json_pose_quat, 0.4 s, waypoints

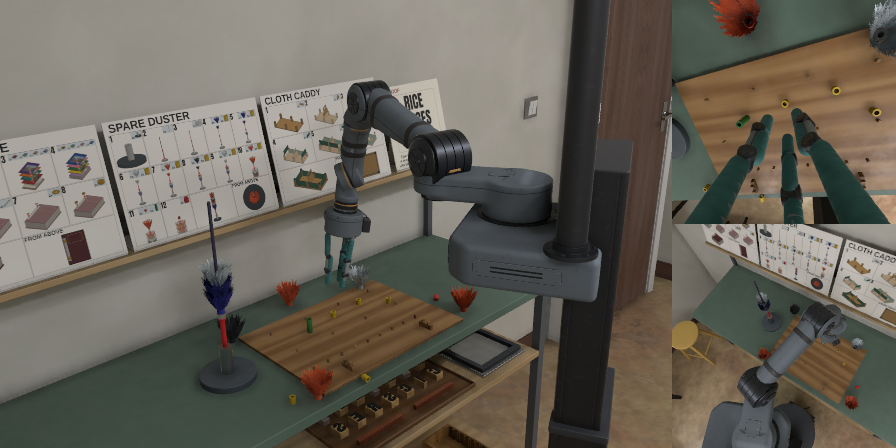R 562 -211 124, 12 10 -99, 8 -99 -9, 32. Base. Camera -136 1270 888, 40 -85 -35, -91 -41 -4
{"arm": {"position": [0.562, -0.211, 0.124], "rotation": [0.046, -0.996, -0.037, -0.064], "gripper": 0.032}, "base": [0.000, 0.000, 0.000]}

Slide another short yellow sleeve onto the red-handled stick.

{"arm": {"position": [0.574, -0.203, 0.026], "rotation": [0.042, -0.996, -0.036, -0.066]}}
